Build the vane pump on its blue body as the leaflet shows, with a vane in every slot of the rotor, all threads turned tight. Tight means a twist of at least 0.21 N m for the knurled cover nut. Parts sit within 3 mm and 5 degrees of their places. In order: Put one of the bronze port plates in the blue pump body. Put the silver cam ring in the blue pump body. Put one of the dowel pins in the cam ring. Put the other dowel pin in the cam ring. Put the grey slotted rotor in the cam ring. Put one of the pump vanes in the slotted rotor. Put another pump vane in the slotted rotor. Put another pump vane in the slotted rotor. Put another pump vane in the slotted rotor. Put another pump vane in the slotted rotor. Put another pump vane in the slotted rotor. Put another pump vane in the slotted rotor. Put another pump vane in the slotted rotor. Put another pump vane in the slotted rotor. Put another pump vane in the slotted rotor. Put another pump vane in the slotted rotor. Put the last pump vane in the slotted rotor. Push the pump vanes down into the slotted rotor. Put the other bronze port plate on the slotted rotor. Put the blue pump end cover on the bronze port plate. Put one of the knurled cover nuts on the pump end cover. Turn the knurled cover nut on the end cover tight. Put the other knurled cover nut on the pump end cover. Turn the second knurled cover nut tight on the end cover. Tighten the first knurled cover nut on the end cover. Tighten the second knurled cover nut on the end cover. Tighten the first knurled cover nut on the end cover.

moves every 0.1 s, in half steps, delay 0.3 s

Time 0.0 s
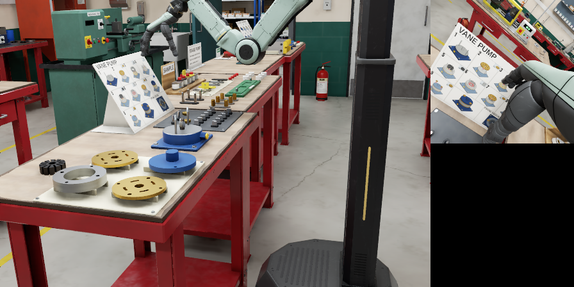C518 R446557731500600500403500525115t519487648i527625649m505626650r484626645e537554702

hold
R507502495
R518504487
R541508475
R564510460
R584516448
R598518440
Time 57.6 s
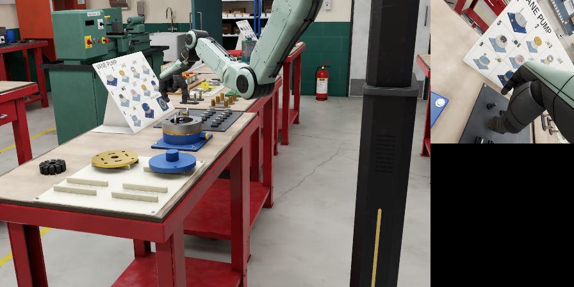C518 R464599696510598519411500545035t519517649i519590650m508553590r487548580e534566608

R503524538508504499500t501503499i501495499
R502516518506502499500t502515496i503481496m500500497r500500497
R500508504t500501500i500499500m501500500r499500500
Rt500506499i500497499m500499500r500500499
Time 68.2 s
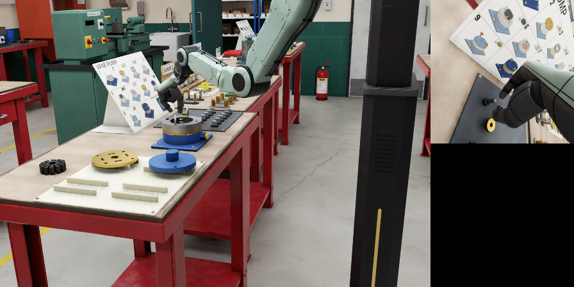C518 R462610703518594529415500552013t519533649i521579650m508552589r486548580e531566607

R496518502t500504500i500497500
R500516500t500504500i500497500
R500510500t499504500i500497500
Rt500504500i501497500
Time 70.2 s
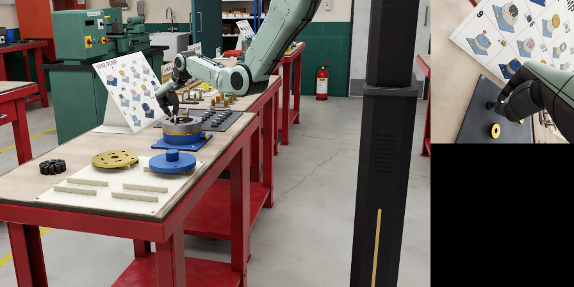C518 R459614704517594529415500552000t519546648i521570650m508552579r486549571e530565607

R528446432500492498500m500501499r500502499
R533440420500490498500
R535438415498490500500
R537438411498490500500
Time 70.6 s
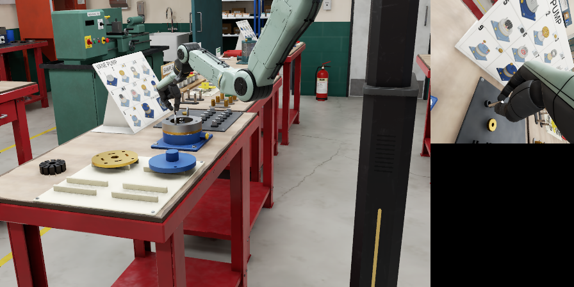C518 R462605696516594530414499550000t519546648i521570650m509553576r486550568e533569602

R538442409498490498500
R538448407498490498500
R538466403498488498500
R540488403496488498500
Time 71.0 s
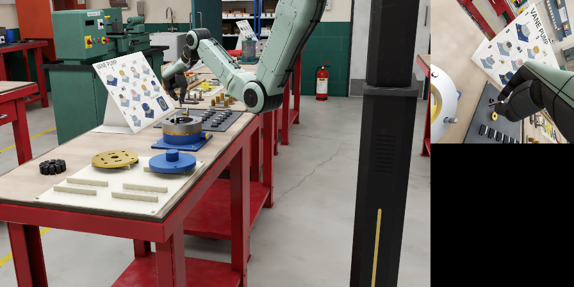C518 R470591678513594532410498543000t519546648i521570650m509554576r486552567e540576592

R538512407496490498500
R535532415498490498500
R528540434498492498500
R518538455498494500500
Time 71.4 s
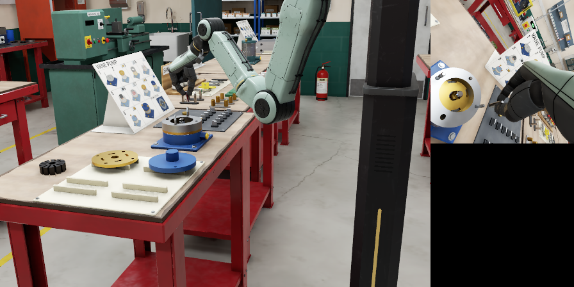C518 R479584657511594533406499535000t519546648i521570650m509554576r486552567e547581581

R508530475
R503520490
hold
hold
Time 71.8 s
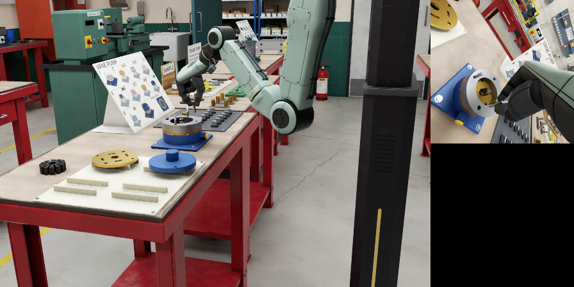C518 R485591642509594533404499529000t519546648i521570650m509554576r486552567e558585568

hold
R502502500498500502500
R504506500498500506500
R506510499497500508500
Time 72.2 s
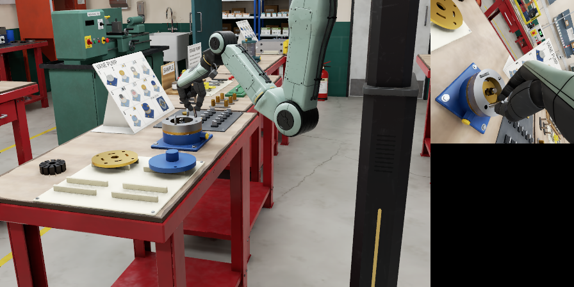C518 R485593641509594533404499529000t519546648i521570650m509554576r486552567e560585566

R508514499497500508500
R506514500500500506500
R502514500
R500512498
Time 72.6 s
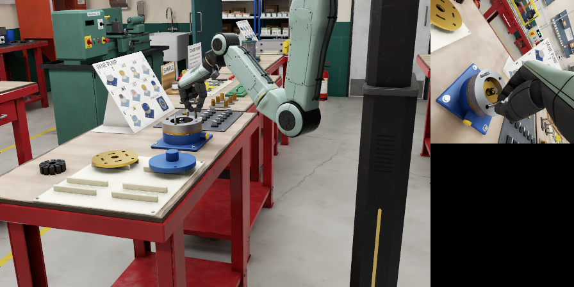C518 R486595641506595531404497529000t519546648i521570650m509554576r486552567e562585565

R500508500
R500502500
hold
hold
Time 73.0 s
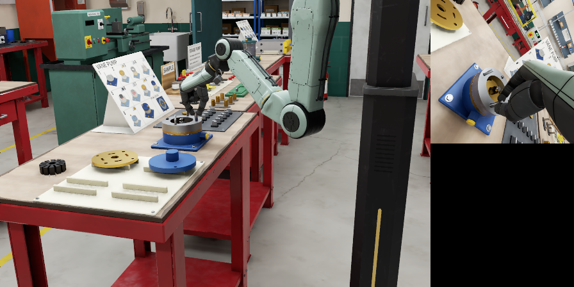C518 R486597641504595531405494529000t519546648i521570650m509554576r486552567e564586562

hold
R500504500
R500508500
R500512500
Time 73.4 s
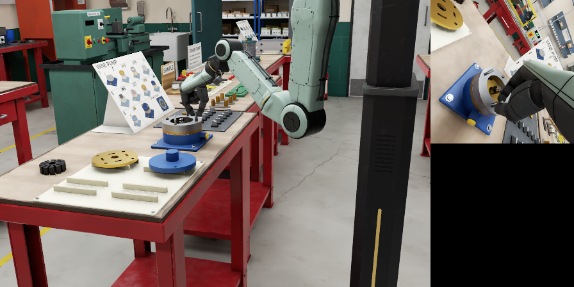C518 R486598641504595531405494529000t519546648i521570650m509554576r486552567e564586562

R500516500
R500514500
R500510500
hold
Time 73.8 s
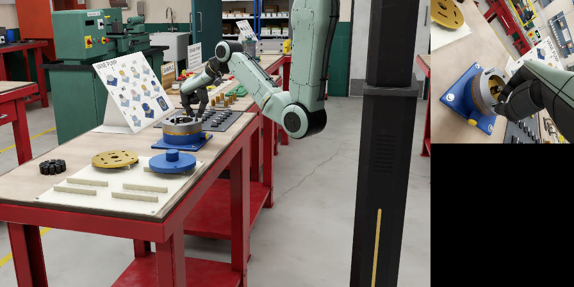C518 R486600641504595531405494529000t519546648i521570650m509554576r486552567e565586562

hold
hold
Rt501504499i501496499
Rt500501500i500500501
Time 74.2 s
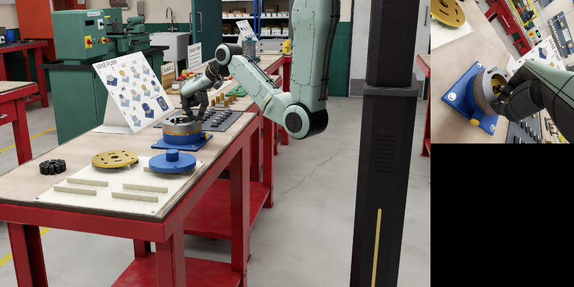C518 R486602641504595531405494529000t519546648i521570650m509554576r486552567e565586561

Rt500499500i500501500
R500504500t500499500
Rt500499500i500501499
Rt500499500
Rt500495500i499505500m500500501r500500501
Rt501489500i499508500m500500502r500498505
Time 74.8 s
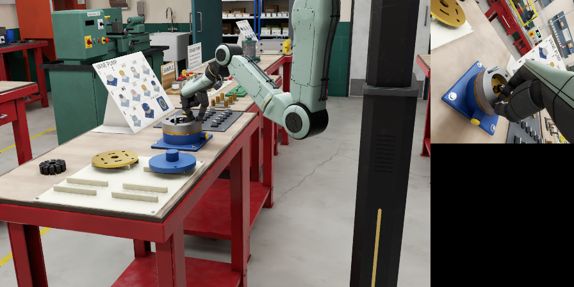C518 R486602641504595531405494529000t519545648i521571650m509554576r486552567e566586561

Rt501491500i499506500m500498508r500499506
Rm500499505r500499506
Rt500498500m499499508r500499506
Rm499500506r500498505
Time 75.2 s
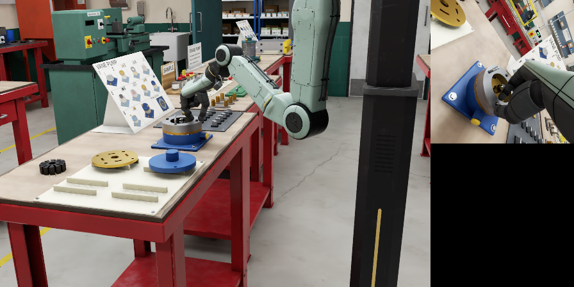C518 R486602641504595531405494529004t519541648i521575650m509554576r486552568e566586561

R500494500m500500506r500498504
R500488500
R500472500m500500502
R500454500r500500501
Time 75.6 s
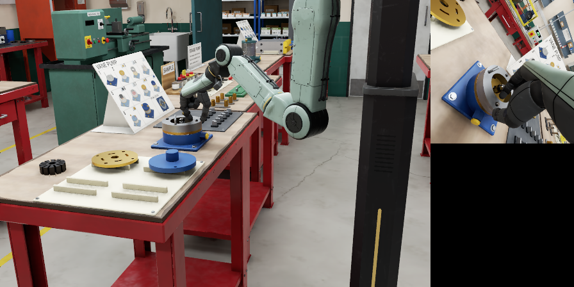C518 R486602641504595531405494529013t520534648i520579650m508552584r487550576e566586561

R500448500
R500458500
R500474500
R500488500
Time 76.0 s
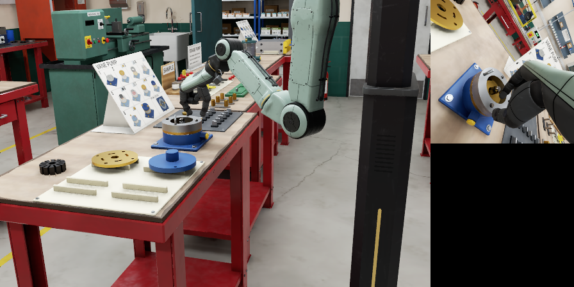C518 R486596641504595531404494529013t520534648i520579650m508552589r487548579e564585563

hold
hold
hold
Rt500499501i500502501m500500502
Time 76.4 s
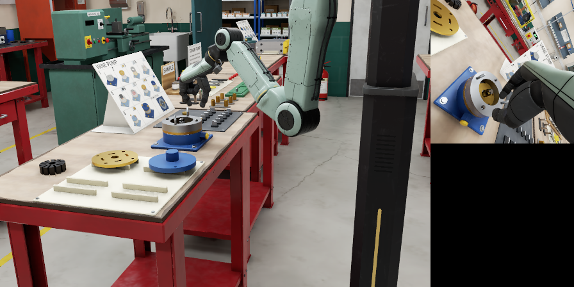C518 R486590641504595531404494529013t520534648i520579650m508552589r487548580e561585566

Rt499489502i500513502m499501511
Rt499473503i504529503m498517541
Rt500462499i508538499m497551555
Rt501465496i505530496m499567544
Ri507516496m502549517
Rm503528502
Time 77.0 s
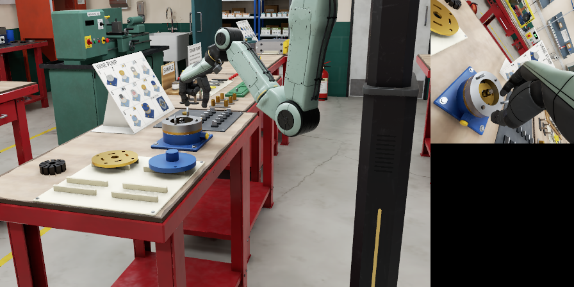C518 R486590641504595531405494529033t519522651i521595653m507553606r487548580e561585566

hold
Rt500499500
Rm500502500
hold
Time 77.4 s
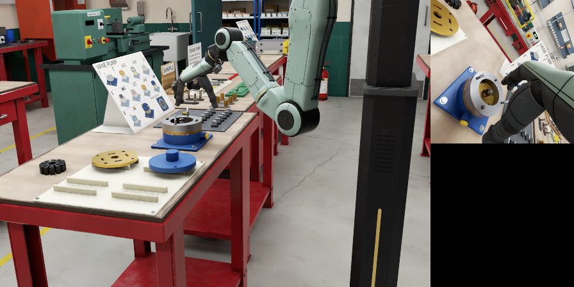C518 R486590641504595531404494529113t520488647i530621650m507619650r487548580e561585566

Ri500504499
Rt500506501i500501499m500498500
R490502495498500502500t500507501i500496500m500495500
R477504488t500506501m500495500
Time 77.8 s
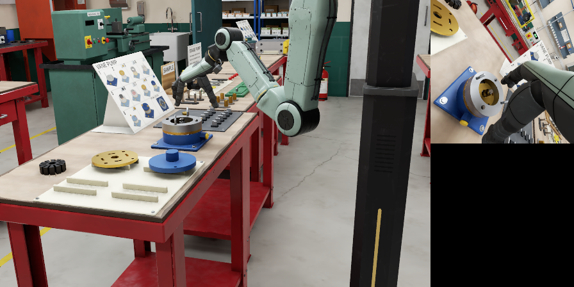C518 R486590641504595531405494529115t520487647i531622650m508625650r487548580e561585566

R456508476498498500500i500498500m500499500
R435512466494498500500t500505501i500498500m500498500r500500499
R417516457492500501500t500501500i500499500m500497500r500501500
R404520450492498501500t500499500m500497500r500500501
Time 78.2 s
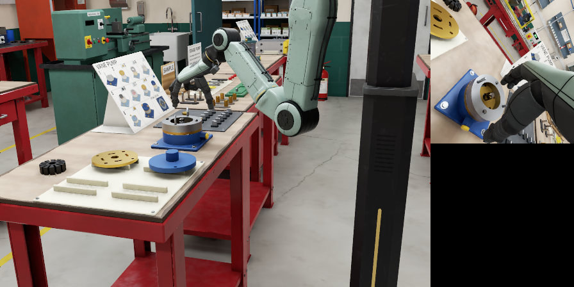C518 R483590639503595530405494529107t520494649i531619650m508621650r487548580e560585566

R398520445492498501500i500501500r500500501
R398520443492498503500
R398520445492498503500
R398520445490498503500
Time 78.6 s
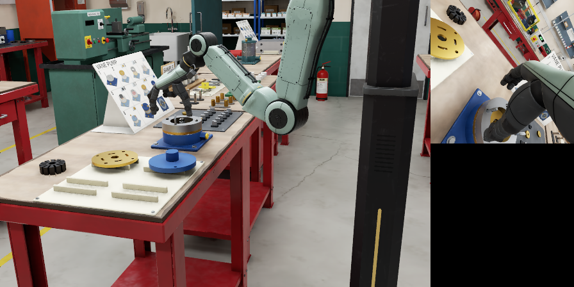C518 R467594630503597525404496528104t520495649i531617650m508618650r486549580e554584569

R396520445490498503500
R396522445492498503500
R396522445492498503500
R398520445492498503500
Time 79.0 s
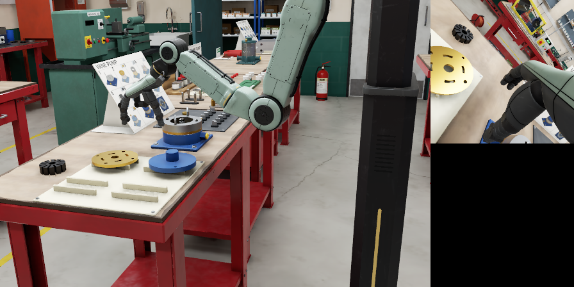C518 R441599616502598518404497528105t520494649i531618650m508618650r487548580e542582570

R398520447490498503500
R398520447490498503500
R398520447492498503500
R398520447492498503500
